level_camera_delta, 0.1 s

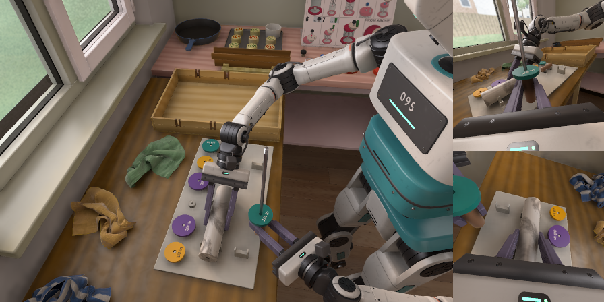R -51 773 448, -21 76 -61, -97 -11 20, 50. L 65 719 418, -60 17 78, 80 0 61, 27. Base. Camera 808, -2 73 69, 100 3 0

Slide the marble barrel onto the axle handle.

R500494500500500500487 L500500500500500500487 B500500500
